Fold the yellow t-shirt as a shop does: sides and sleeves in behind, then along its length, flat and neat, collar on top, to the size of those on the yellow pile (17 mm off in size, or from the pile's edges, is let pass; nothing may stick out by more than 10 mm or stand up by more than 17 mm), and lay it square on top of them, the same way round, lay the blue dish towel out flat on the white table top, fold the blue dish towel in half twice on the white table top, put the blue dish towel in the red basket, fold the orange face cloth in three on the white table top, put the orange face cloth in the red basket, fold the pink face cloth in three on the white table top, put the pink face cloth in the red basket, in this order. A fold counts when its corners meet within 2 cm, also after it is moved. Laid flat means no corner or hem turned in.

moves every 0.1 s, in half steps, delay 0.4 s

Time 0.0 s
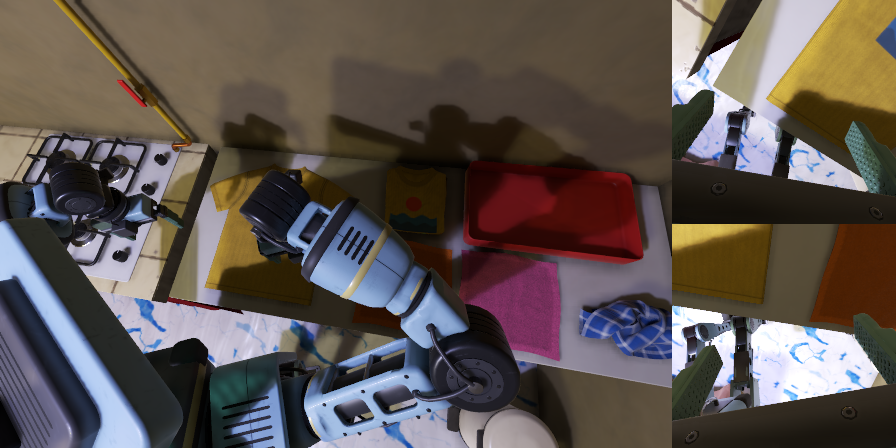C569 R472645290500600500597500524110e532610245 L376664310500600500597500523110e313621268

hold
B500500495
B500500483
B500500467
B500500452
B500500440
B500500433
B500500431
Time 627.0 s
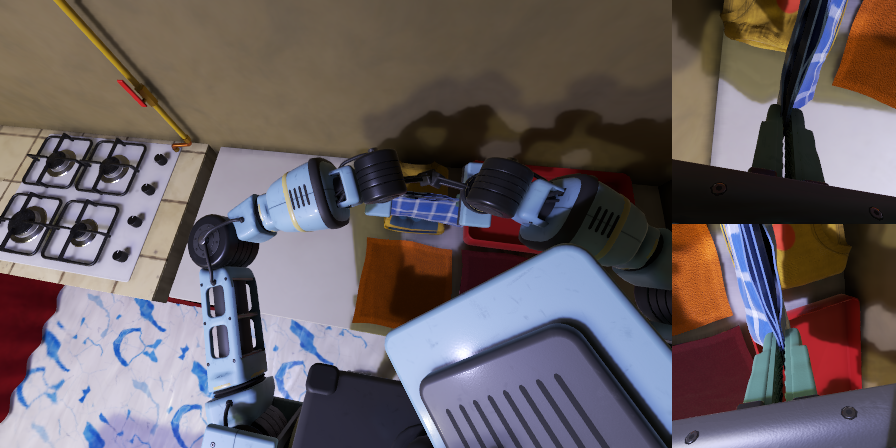C569 R553659320505594534513466593005e615624264 L510659326505594534486534407005e436632291

hold
hold
hold
hold
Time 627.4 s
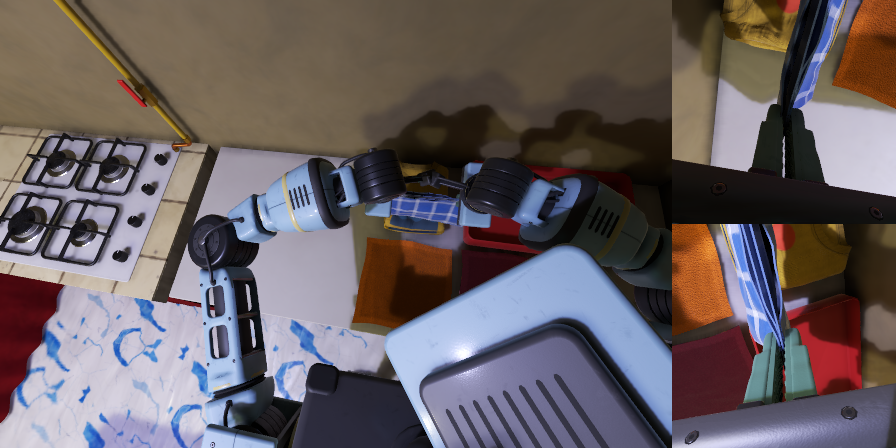C569 R553659320505594534513466593005e615624264 L510659326505594534486534407005e436632291

hold
hold
hold
hold
hold
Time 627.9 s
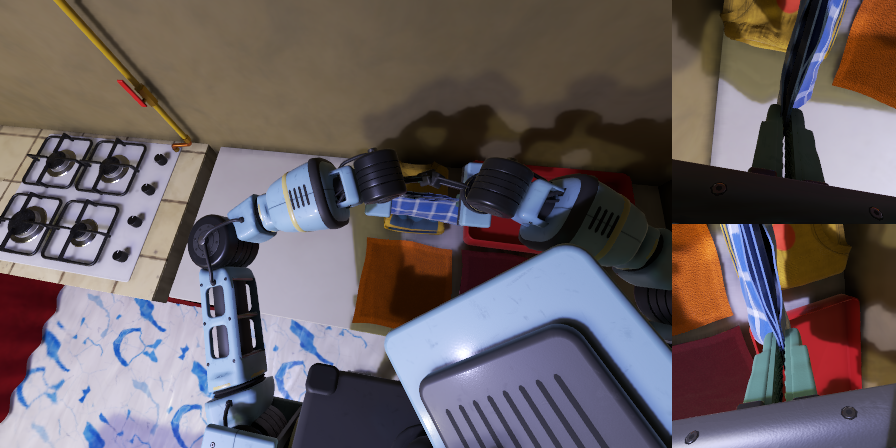C569 R553658320505594534513466593005e615624264 L510658326505594534486534407005e436632291

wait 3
B507502500
B519506500
B528510500
B529510500
B519507500
B506502494
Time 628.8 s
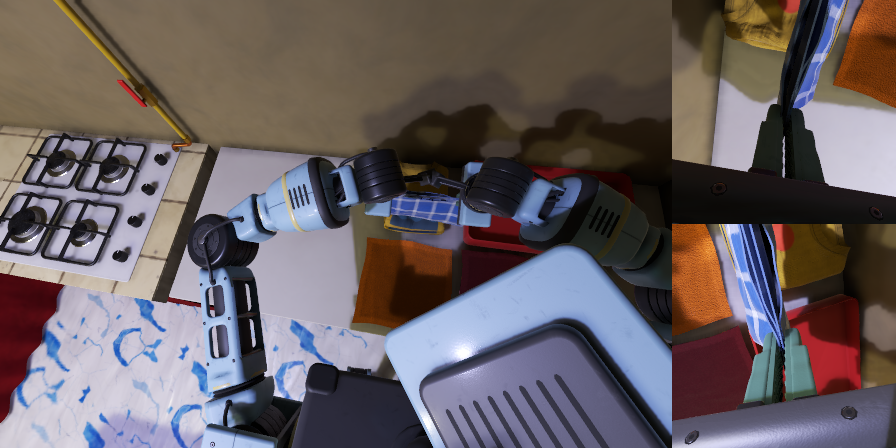C569 R553658320505594534513466593005e615624264 L510658326505594534486535407005e436632292

B499500481
B498499465
B499500450
B500500439
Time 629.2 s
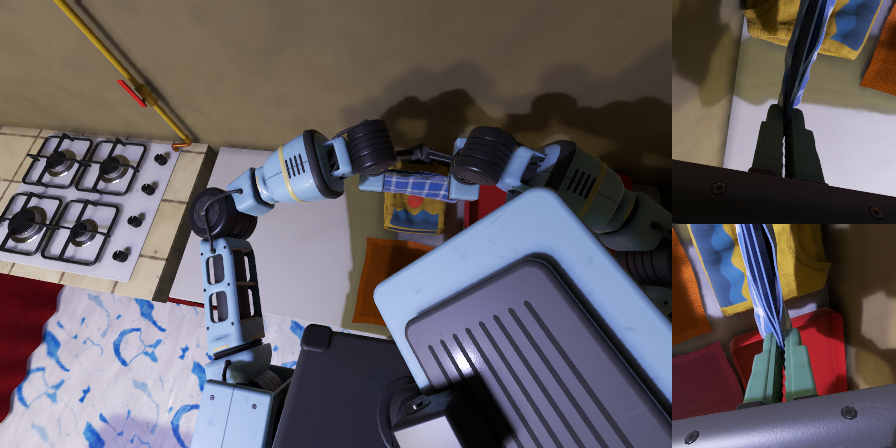C569 R551659334505594533513467593005e613624276 L508659340506594533486534407005e434632303

B500500434
B500500436
B500500443
B500500454
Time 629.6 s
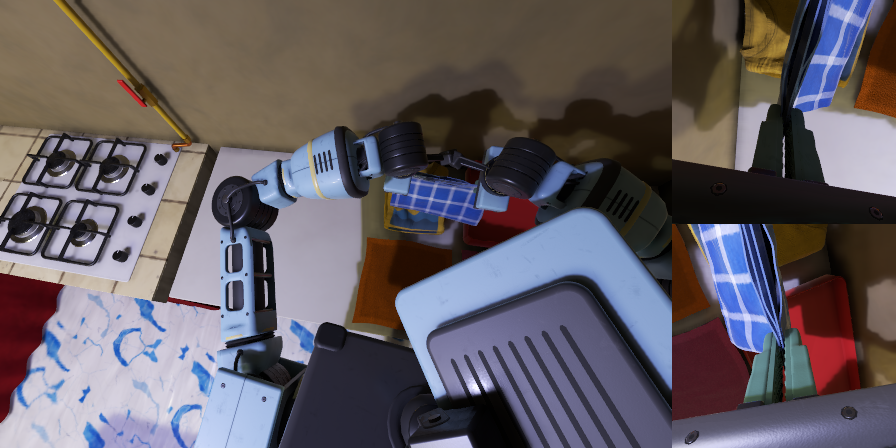C569 R567659326509594533524466591005e620624265 L525659338509594533475534409005e444632309

B500500470
B500500487
hold
hold
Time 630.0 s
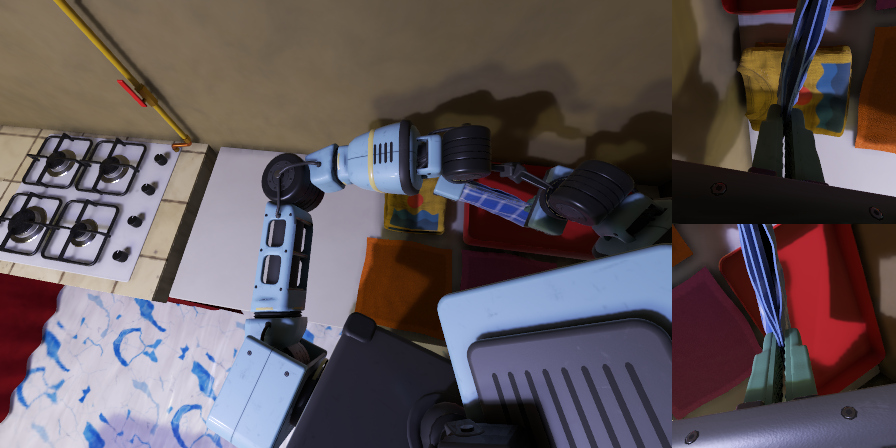C569 R590658314514594531540466585005e632624244 L551658333515594531459534415005e467632320

hold
hold
hold
hold
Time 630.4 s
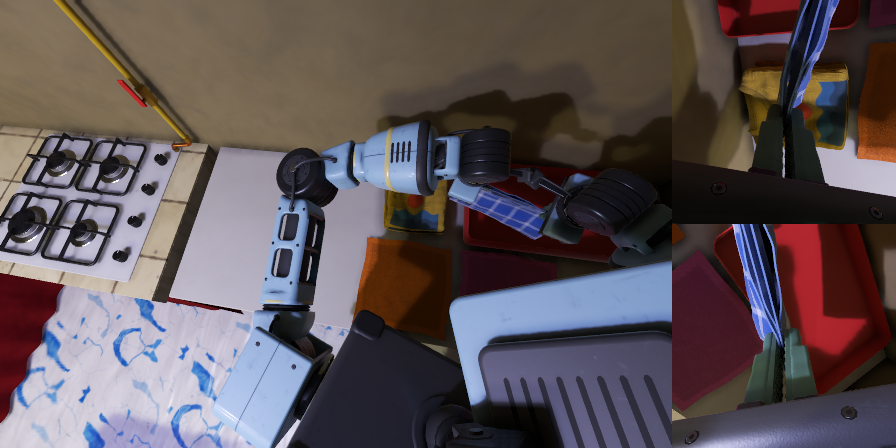C569 R594659311516594530543466583005e634624237 L556658331516594530456534417005e474632322

hold
hold
hold
hold
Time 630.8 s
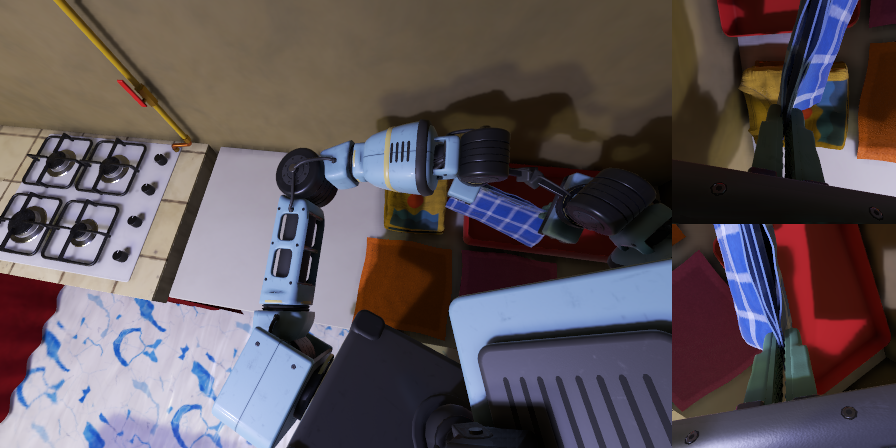C569 R594658311516594530543466583005e634624237 L556658331516594530456534417005e474632322

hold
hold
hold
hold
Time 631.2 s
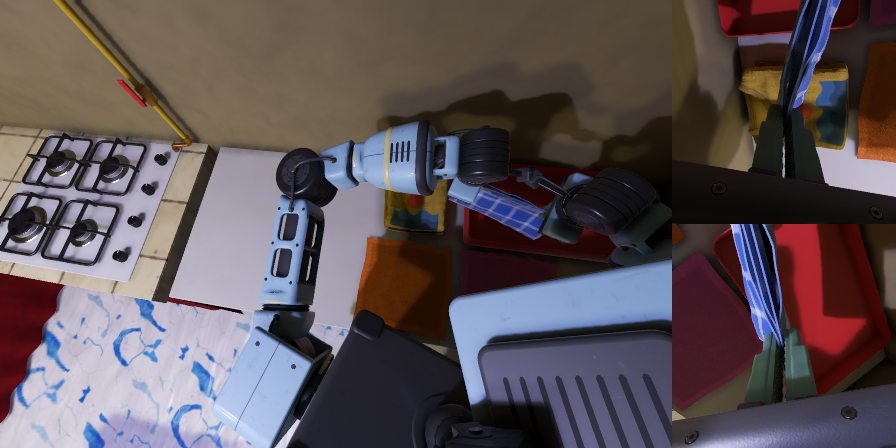C569 R594658311516594530543466583005e634624237 L556659331516594530456534417005e474632322

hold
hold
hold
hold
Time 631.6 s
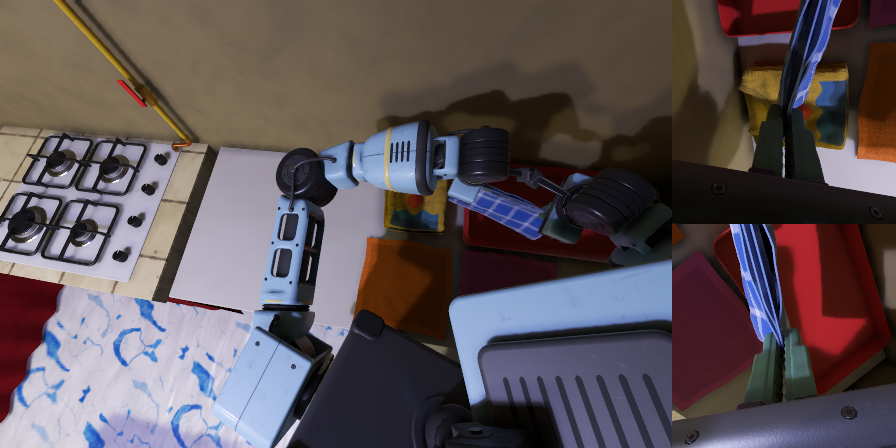C569 R594658311516594530543466583005e634624237 L556658331516594530456534417005e474632322

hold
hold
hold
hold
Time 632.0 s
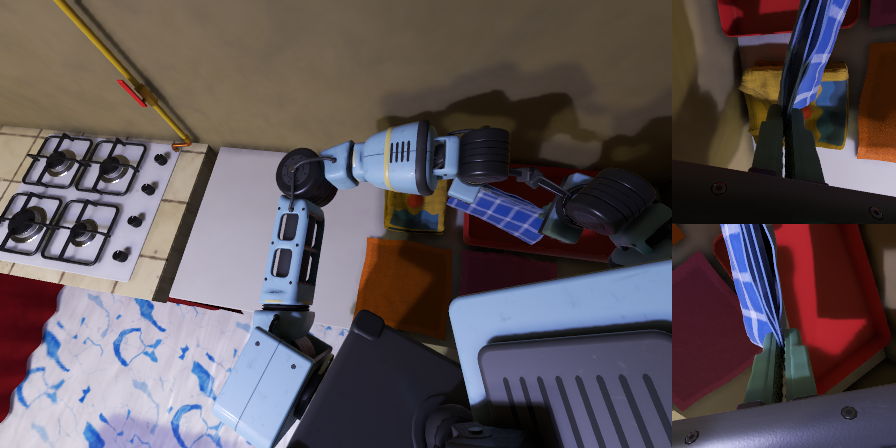C569 R594658311516594530543466583005e634624237 L556658331516594530456534417005e474632322

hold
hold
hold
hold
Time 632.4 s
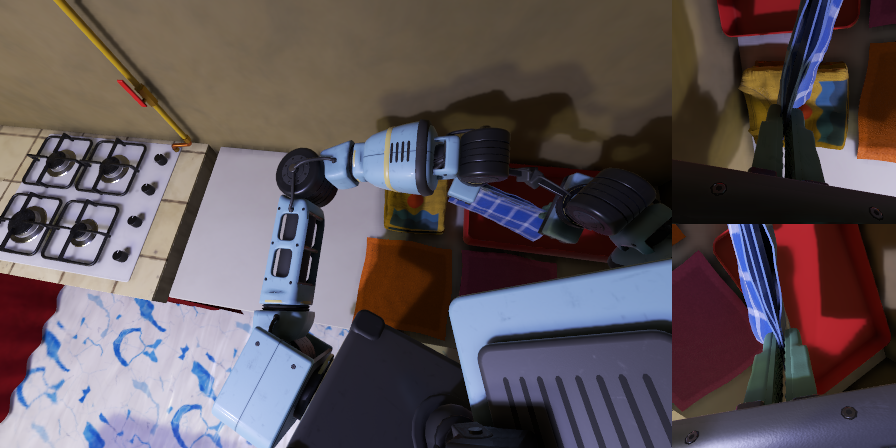C569 R594658311516594530543466583005e634624237 L556658331516594530456534417005e474632322

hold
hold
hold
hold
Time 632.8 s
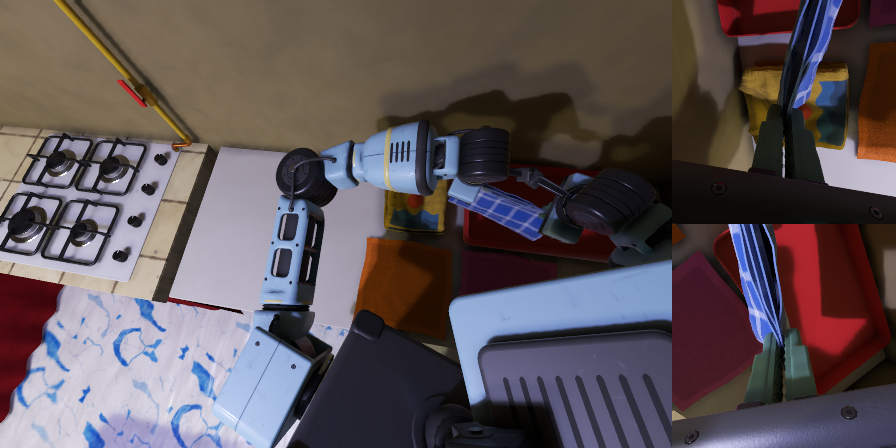C569 R594658311516594530543466583005e634624237 L556658331516594530456534417005e474632322

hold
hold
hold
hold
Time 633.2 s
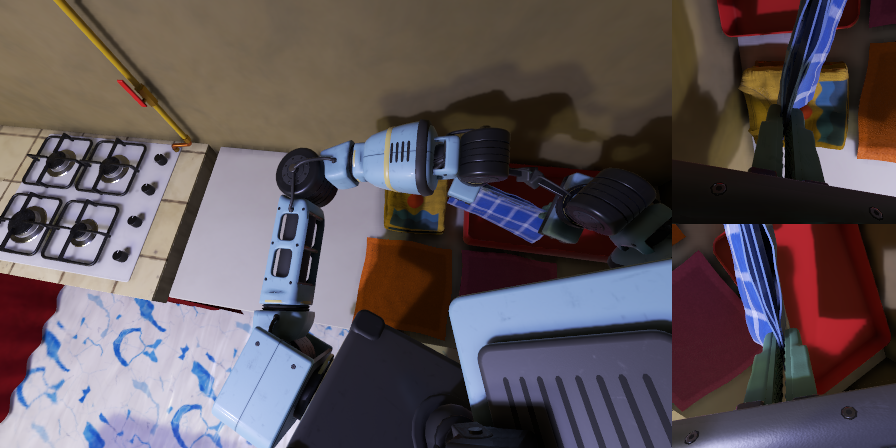C569 R594658311516594530543466583005e634624237 L556658331516594530456534417005e474632322

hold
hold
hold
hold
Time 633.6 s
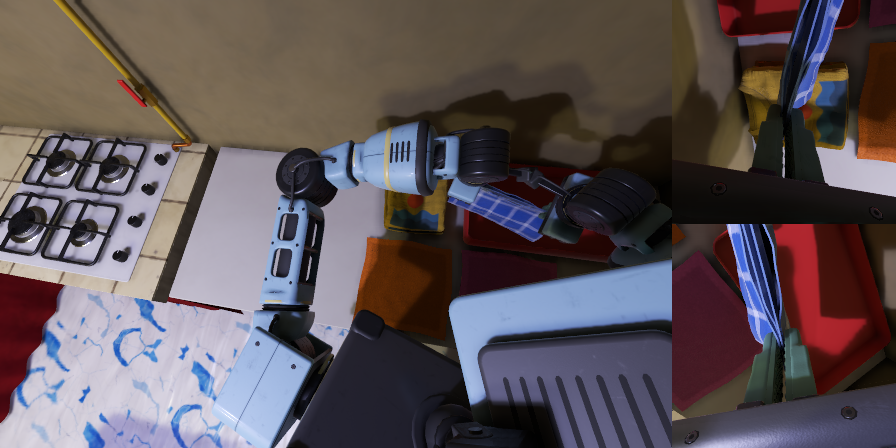C569 R594658311516594530543466583005e634624237 L556658331516594530456534417005e474632322

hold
R509502509501498498500 L509500504503498499500
R523502517503496499500 L519502511503496499500
R536504527505492498500 L530504516505492498500
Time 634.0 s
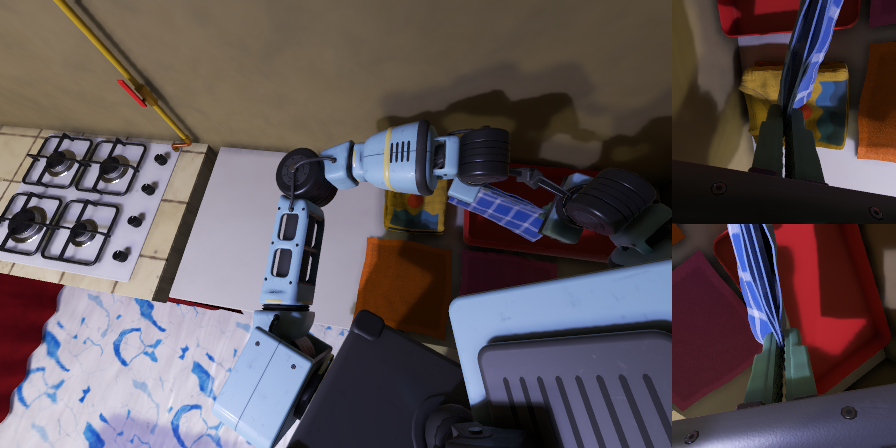C569 R594658311516594530543466583005e634624237 L556659331516594530456534417005e474632322

R542504532507490499500 L537504519507490499500
R546506534508490497500 L539504520508490497500
R545504536508490497500 L539504520508490497500
R545506536508490497500 L538506522508490497500
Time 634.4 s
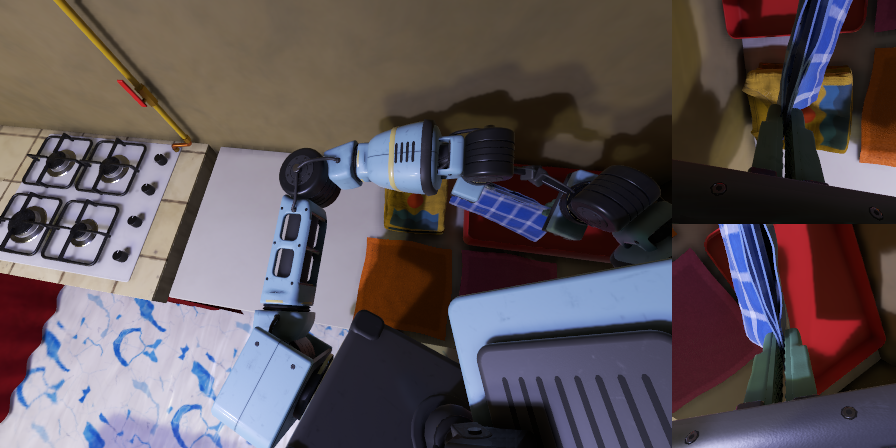C569 R596659312516594531542465584005e634625237 L557659332516594531458535417005e476632322

R545506536508492497500 L540506523508490497500
R544508538508492497500 L538508522508490497500
R543510537508490497500 L536510523508490497500
R540512538508490497500e503510497 L538512524508490497500
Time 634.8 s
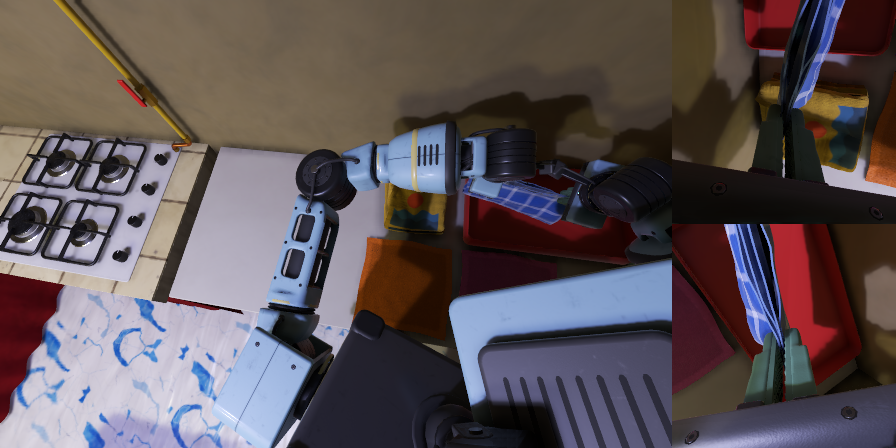C569 R607660321515591538534459585005e636627235 L567660337515591538466541415005e484631320

R540514538508490497500e502508501 L537514525510492498500e535498485
R540516538510492498500 L535516525510492498500
R537514539512492497500 L535512525511492496500
R536528538510492498500 L532526526510492498500
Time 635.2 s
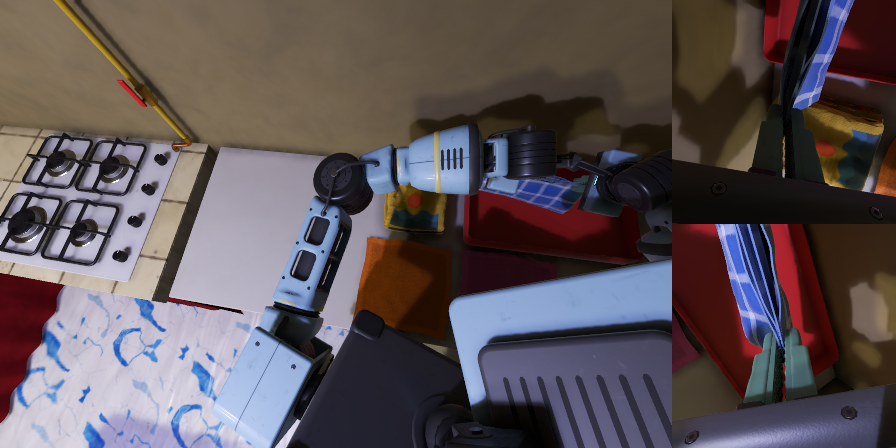C569 R616661328514589543528455585005e637630235 L574661341514589543472545415005e492632318

R535522540510492498500 L532522527511492496500
R533524539510492498500 L530526527510492498500
R531528538511492496500 L528528526510492498500
R530532536511492496500 L528530526510492498500
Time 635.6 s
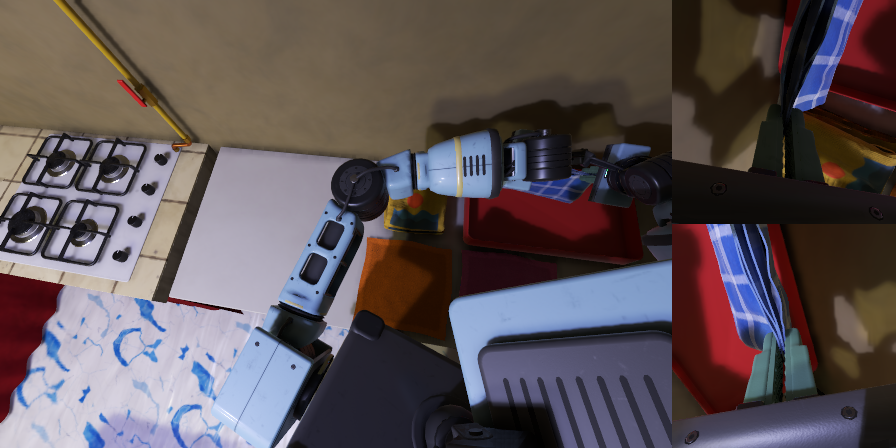C569 R625666337512585551521448583005e637633236 L583666347512585551479552417005e500632315

R526536534510494498500 L525534527510494498500
R521540531507496499500 L520540524510496498500
R515546529507496499500 L514546522508498497500
R508550526507498499500 L508550521505498498500
